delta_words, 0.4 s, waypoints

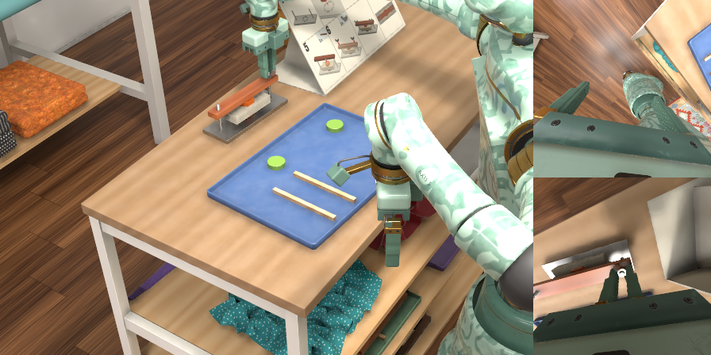R -61 1010 1730, -1 100 1, 70 0 72, 14. L 141 879 980, 0 100 0, 8 0 100, 110. Base. Camera 1098, -4 61 79, 100 6 0

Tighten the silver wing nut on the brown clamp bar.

R right 1 cw 1 open 31 L right 0 B500500500
